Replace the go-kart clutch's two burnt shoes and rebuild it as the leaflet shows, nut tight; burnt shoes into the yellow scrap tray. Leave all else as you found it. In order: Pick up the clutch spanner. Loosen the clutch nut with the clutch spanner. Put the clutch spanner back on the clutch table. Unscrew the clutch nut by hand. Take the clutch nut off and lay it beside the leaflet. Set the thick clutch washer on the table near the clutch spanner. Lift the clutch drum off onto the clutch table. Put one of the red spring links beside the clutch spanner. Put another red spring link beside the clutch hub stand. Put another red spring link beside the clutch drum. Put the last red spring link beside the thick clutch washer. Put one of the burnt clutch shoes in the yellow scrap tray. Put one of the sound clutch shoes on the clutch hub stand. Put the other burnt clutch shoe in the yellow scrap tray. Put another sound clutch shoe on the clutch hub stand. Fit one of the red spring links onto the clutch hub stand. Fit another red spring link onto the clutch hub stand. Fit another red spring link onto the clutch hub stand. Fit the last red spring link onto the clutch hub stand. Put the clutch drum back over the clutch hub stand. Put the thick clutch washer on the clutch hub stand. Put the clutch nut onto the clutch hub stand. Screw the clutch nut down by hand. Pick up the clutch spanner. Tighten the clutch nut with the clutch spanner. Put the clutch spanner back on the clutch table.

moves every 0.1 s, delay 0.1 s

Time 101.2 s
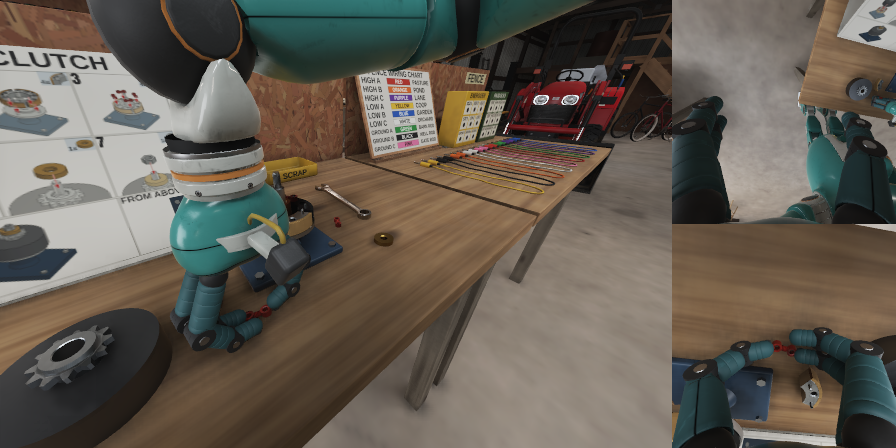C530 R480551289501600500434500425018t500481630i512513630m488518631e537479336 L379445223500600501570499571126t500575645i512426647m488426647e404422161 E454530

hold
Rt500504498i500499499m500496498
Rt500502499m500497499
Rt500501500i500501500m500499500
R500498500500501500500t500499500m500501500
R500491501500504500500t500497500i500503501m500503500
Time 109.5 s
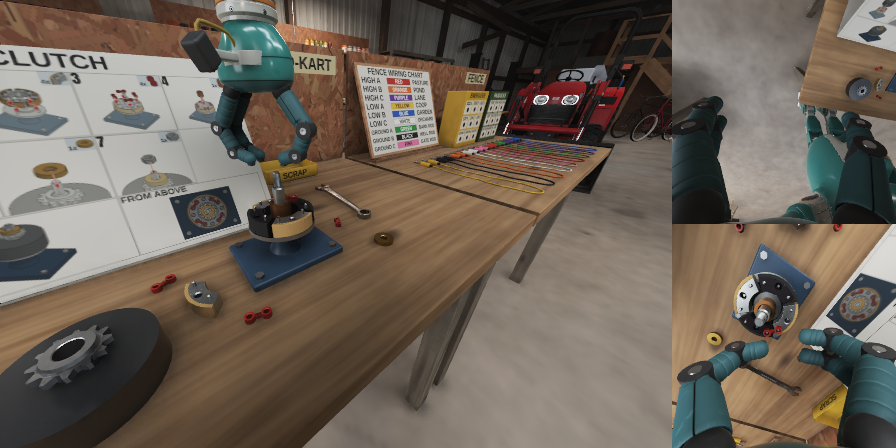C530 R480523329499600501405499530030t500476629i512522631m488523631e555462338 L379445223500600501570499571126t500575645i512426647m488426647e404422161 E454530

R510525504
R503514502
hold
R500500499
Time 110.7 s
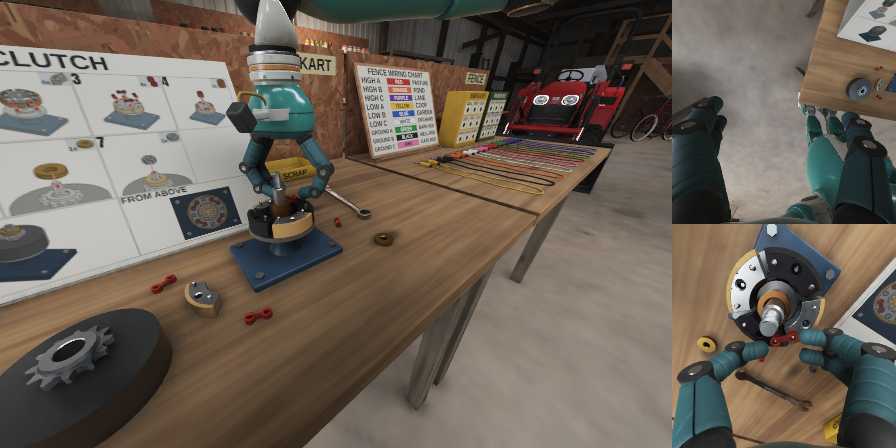C530 R483534330501600500405501531030t500476629i512522631m488523631e556467339 L379445223500600501570499571126t500575645i512426647m488426647e404422161 E454530

R500500500
hold
Rt500505500i500496500m500496500
Ri500495500m500495500
Ri500495500m500495500
Rt500498500i500500499m500495500
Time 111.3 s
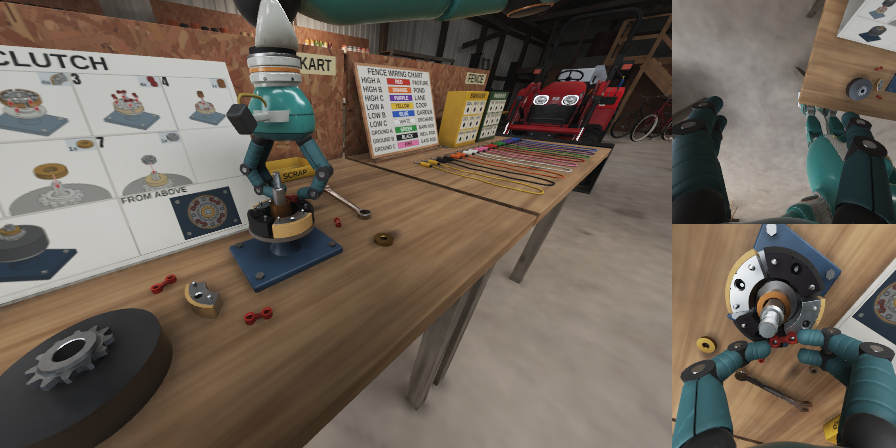C530 R483534330501600500405501531023t500479630i512520631m488519631e556467339 L379445223500600501570499571126t500575645i512426647m488426647e404422161 E454530

Rm500495500
Rt500500499i500499500m500500499
Rt500503499i500496499m500500499
Rt500505498i500495498m500499498
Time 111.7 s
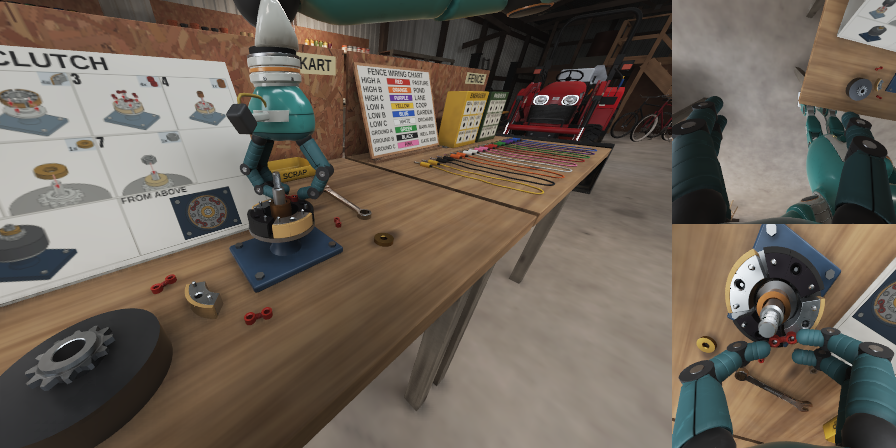C530 R483534330501600500405501531022t500479629i512519631m488516630e556467339 L379445223500600501570499571126t500575645i512426647m488426647e404422161 E454530

Rt500503499i500496499m500499499
Rm500499500
hold
Ri500497499
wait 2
R500499500
R500497500
R500493500
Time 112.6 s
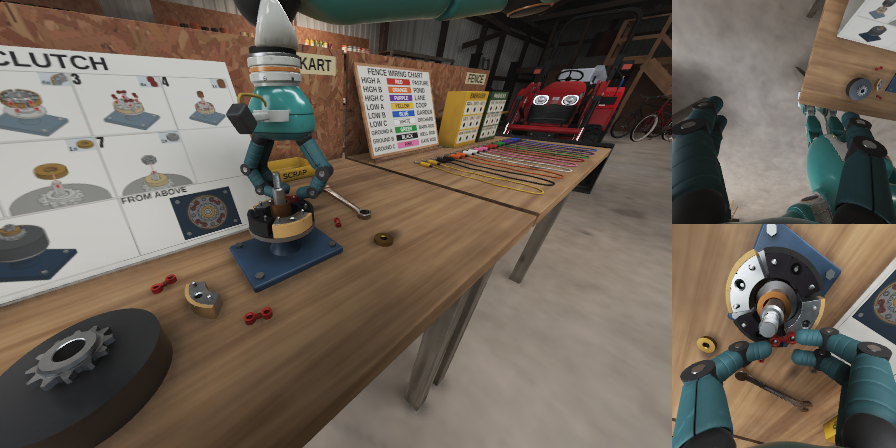C530 R483533330501600500405501531020t500479629i512519631m488515629e556467339 L379445223500600501570499571126t500575645i512426647m488426647e404422161 E454530

R501490500
R508489501
R517490503
R531494505
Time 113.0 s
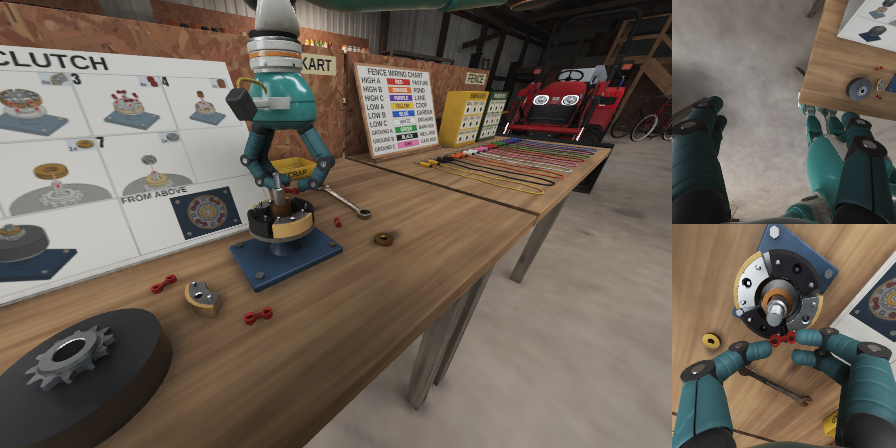C530 R485529330501600500405501531020t500479629i512519631m488515629e561464338 L379445223500600501570499571126t500575645i512426647m488426647e404422161 E454530

R544500507
R550508508i500496499m500499500
R550515508t500503499
R548521509
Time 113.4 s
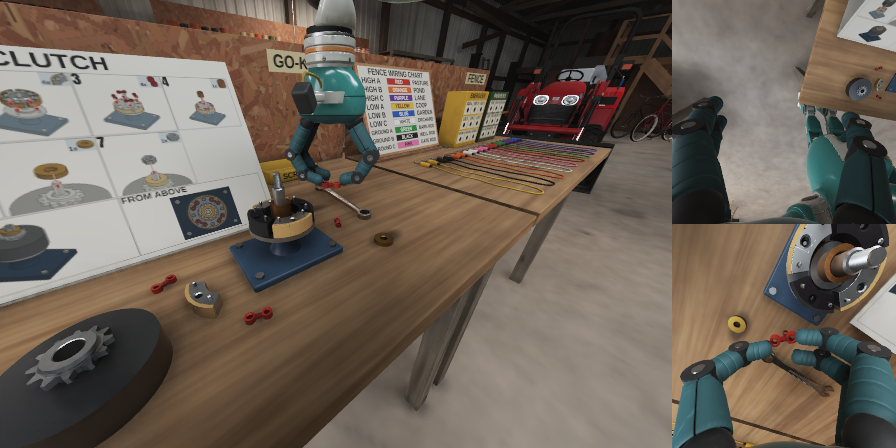C530 R504531333500600500405500531020t500479629i512519631m488515629e580460334 L379445223500600501570499571126t500575645i512426647m488426647e404422161 E454530

R546524509i500495498
R545526509t500503499m500499500
R544526509
R535524507t500504499
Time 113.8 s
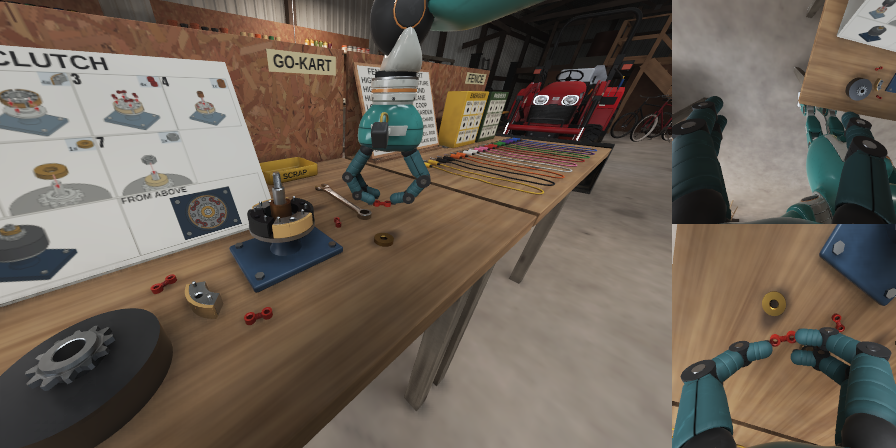C530 R525542337500600500405501531019t500480629i512519631m488514629e595455327 L379445223500600501570499571126t500575645i512426647m488426647e404422161 E454530

R525521505i500494498
R513517503
R504514501t500504498m500499500
R500509500
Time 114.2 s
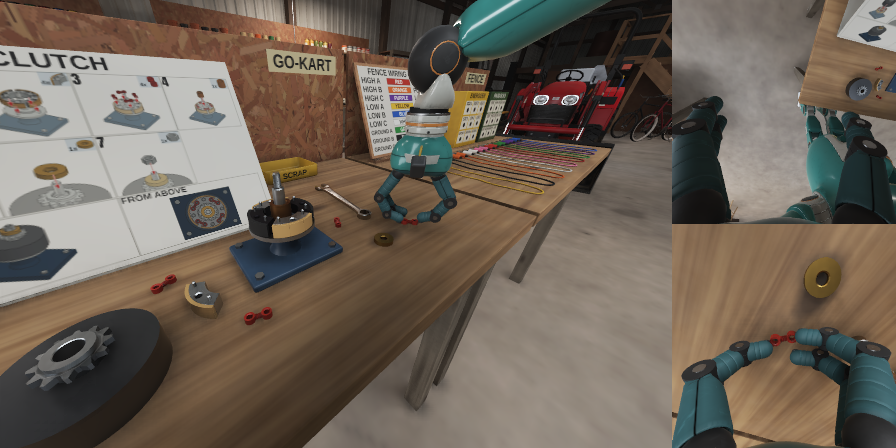C530 R534550339500600500405500531019t500480630i512519631m488513629e597456326 L379445223500600501570499571126t500575645i512426647m488426647e404422161 E454530

hold
hold
Rt500503498i500495498
R500499500t500501499i500498499
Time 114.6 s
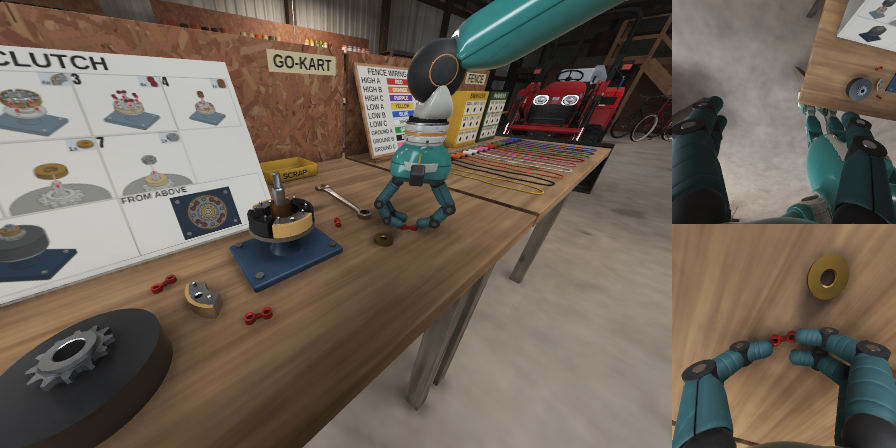C530 R534552339500600500405501531019t500480630i512519631m488512629e597456326 L379445223500600501570499571126t500575645i512426647m488426647e404422161 E454530

R500492500t500499500i500501500m500501500
R500483500t500498500i500502500m500503500
R500471500t500496500i500504500m500504500
R499461500t500490500i500510500m500514501
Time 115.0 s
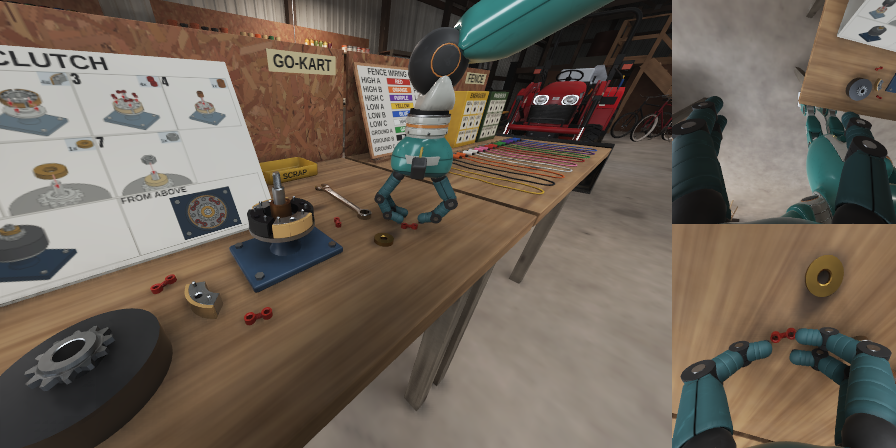C530 R534546339501600500405501531021t500479630i512520631m488514629e599452324 L379445223500600501570499571126t500575645i512426647m488426647e404422161 E454530

R499454500i500509499m500514501
R500450500t500495500i500506499
R500448500
R500448500500500500500
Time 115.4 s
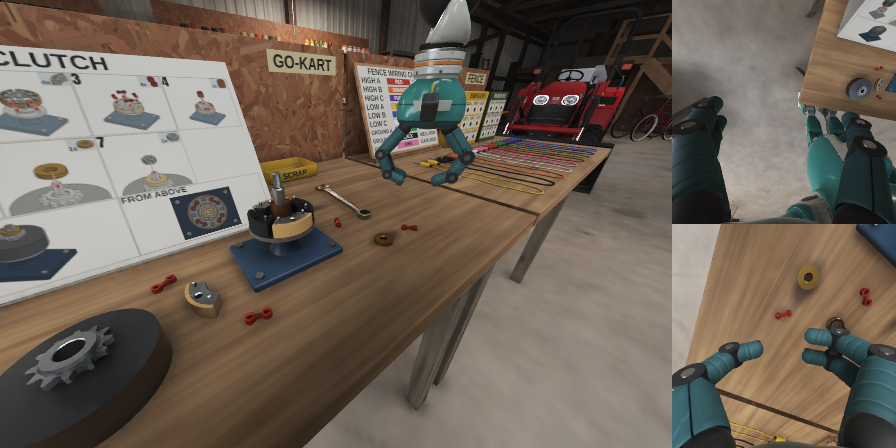C530 R534526339500600500405500531041t500470630i512529631m488528630e603444319 L379445223500600501570499571126t500575645i512426647m488426647e404422161 E454530

R500451500
R500456500
R500468500
R500482501
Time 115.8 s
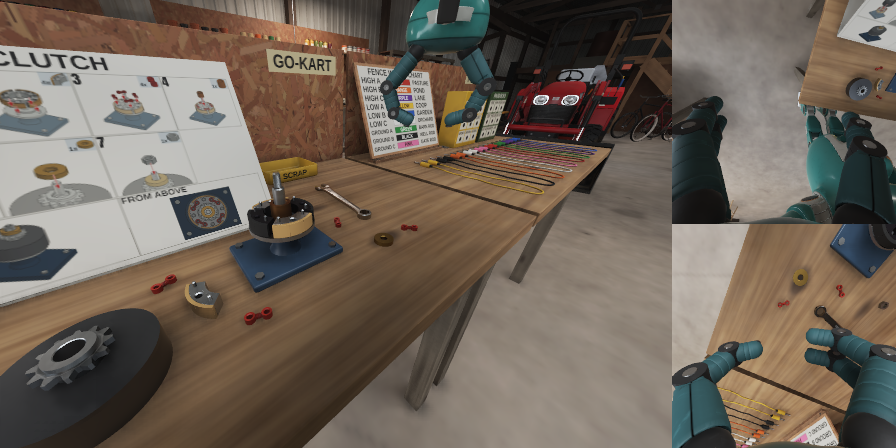C530 R534505339500600501405500531042t500470630i512529631m488529630e605440316 L379445223500600501570499571126t500575645i512426647m488426647e404422161 E454530

R500493501
hold
hold
hold
B499497503
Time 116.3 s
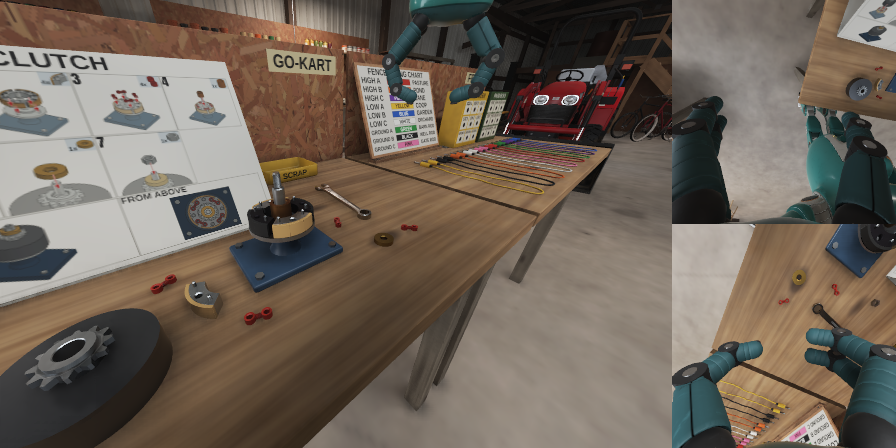C530 R534502339500600500405500531042t500470630i512529631m488529630e605440316 L379445223500600501570499571126t500575645i512426647m488426647e404422161 E454530

B497493509
R501500500500500501500 B495487517
B493482523
B492478529
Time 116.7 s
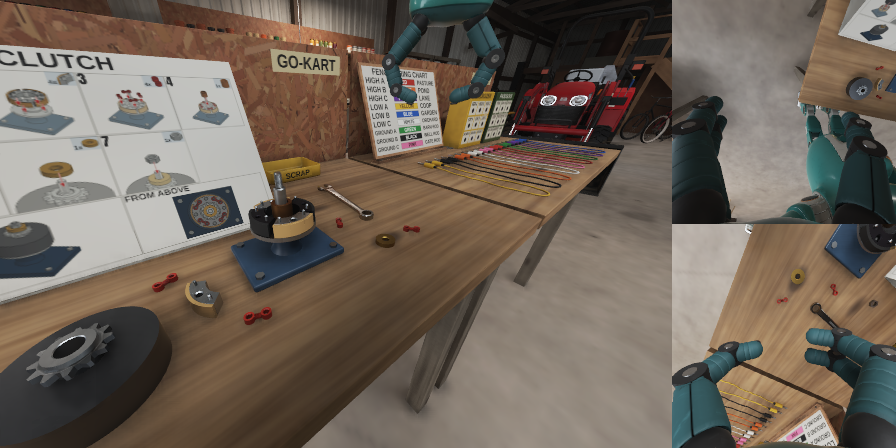C530 R534502339500600501405500531042t500470630i512529631m488529630e605440317 L379446223500600501570499571126t500575645i512426647m488426647e406422161 E454530

B491474534
B490470539
B489467542
B488465545
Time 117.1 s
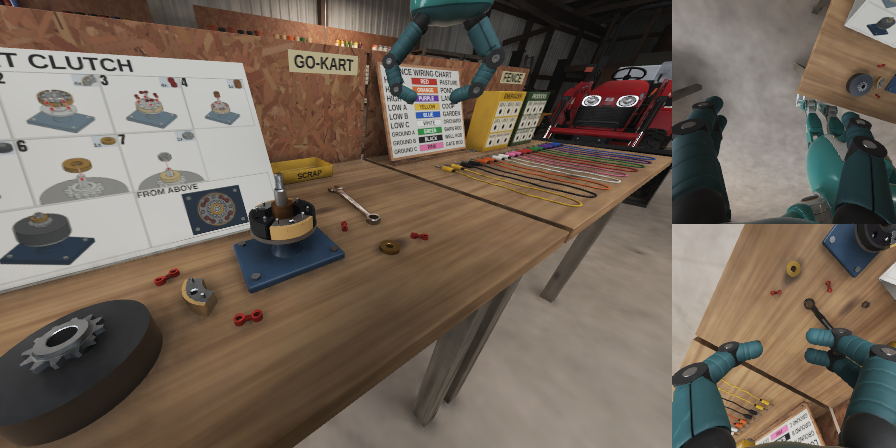C530 R534502339500600500405500531042t500470630i512529631m488529630e605440318 L379446223500600501570499571126t500575645i512426647m488426647e407422160 E454530

B487464547
B487464548
B487464548
B488464546
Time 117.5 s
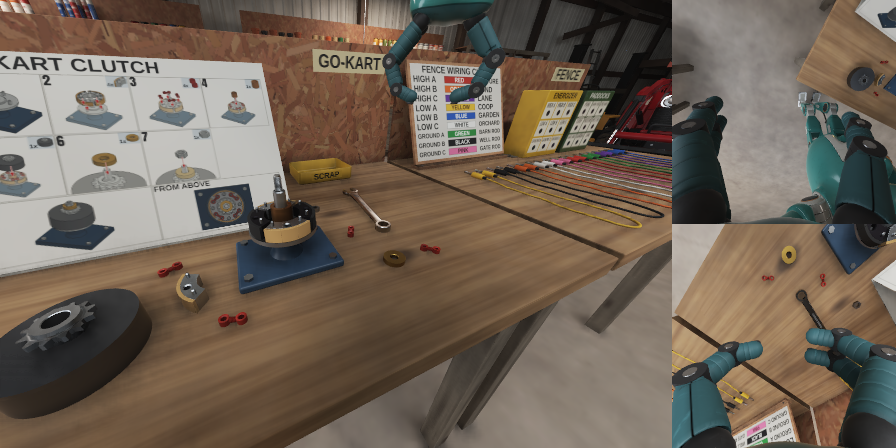C530 R534502339500600500405500531042t500470630i512529631m488529630e605440318 L379445223500600501570499571126t500575645i512426647m488426647e407422160 E454530

B489466544
B489468541
B490472537
B491476532
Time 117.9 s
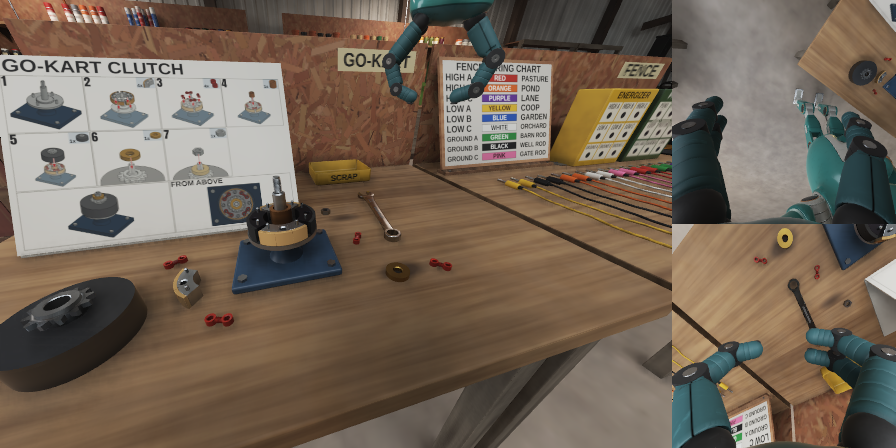C530 R534502339500600500405500531042t500470630i512529631m488529630e605440317 L379445223500600501570499571126t500575645i512426647m488426647e406422160 E454530

B492479527
B494483521
B496489515
B498494509
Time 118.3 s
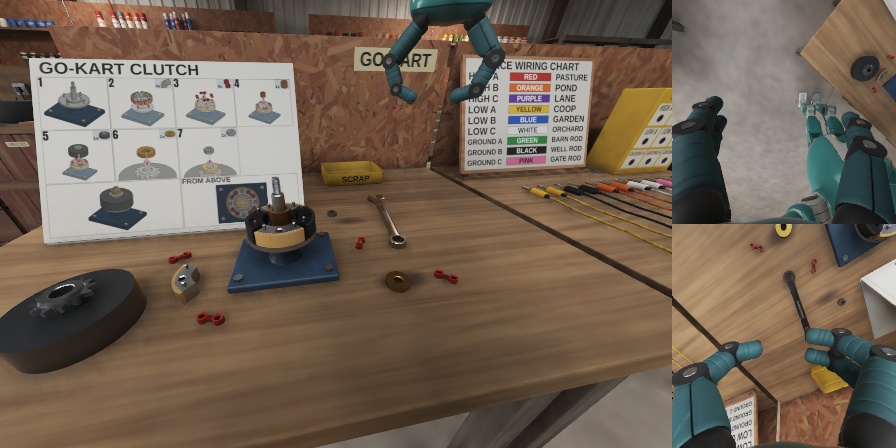C530 R534502339499600500405499531042t500470630i512529631m488529630e604440316 L379445223500600501570500571126t500575645i512426647m488426647e405422161 E454530

hold
hold
hold
hold
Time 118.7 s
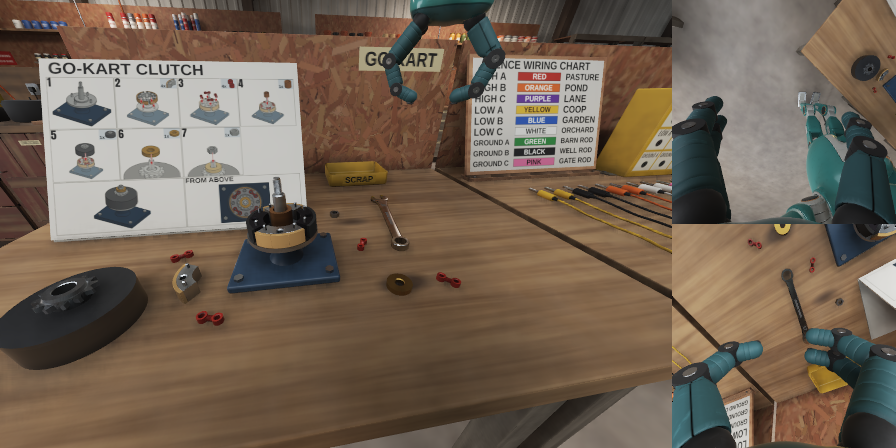C530 R534502339500600500405500531042t500470630i512529631m488529630e605440315 L379446223500600501570499571126t500575645i512426647m488426647e404422161 E454530

hold
R494500498
R486501494
R476505490
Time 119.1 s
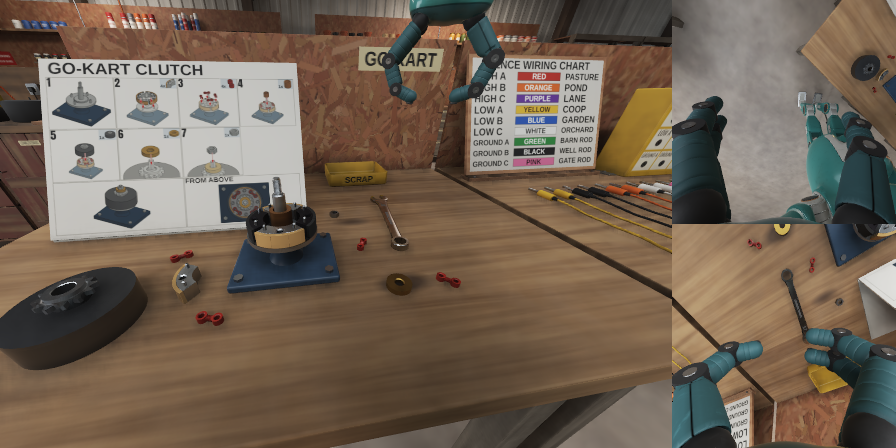C530 R532502339499600500405499531042t500470630i512529631m488529630e603441317 L379445223500600501570499571126t500575645i512426647m488426647e404422161 E454530

R467508486
R460509484
R458508482
R457507480
